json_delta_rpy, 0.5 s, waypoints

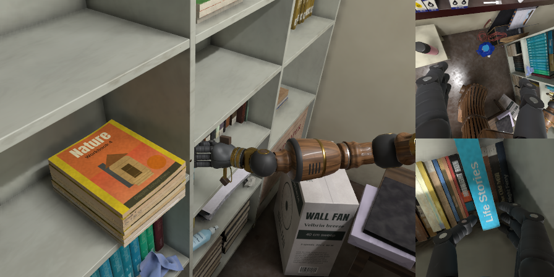R 620 -692 162, 74 -64 -19, 67 71 20, 44, tips 0 -24 145, 23 34 147, 0 38 148, -23 32 147. L 418 376 491, 39 -12 -91, 39 -87 29, 126, tips 0 76 145, 23 -74 147, 0 -74 147, -23 -74 147. Camera 765 150 861, -18 -77 -61, -98 20 3

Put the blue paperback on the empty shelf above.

{"right": {"position": {"x": 4.8, "y": -2.0, "z": -0.2}, "rotation": {"roll": 0.1, "pitch": 2.1, "yaw": -0.1}, "grip": 0.44, "thumb": {"thumb_x": 0.0, "thumb_y": -13.3, "thumb_z": 0.0}, "index": {"index_x": 0.0, "index_y": 0.7, "index_z": -0.2}, "middle": {"middle_x": 0.0, "middle_y": -2.3, "middle_z": -1.4}, "ring": {"ring_x": 0.0, "ring_y": 3.4, "ring_z": 0.0}}, "left": {"position": {"x": 1.5, "y": -1.0, "z": -0.1}, "rotation": {"roll": 0.0, "pitch": 0.0, "yaw": -0.1}}}
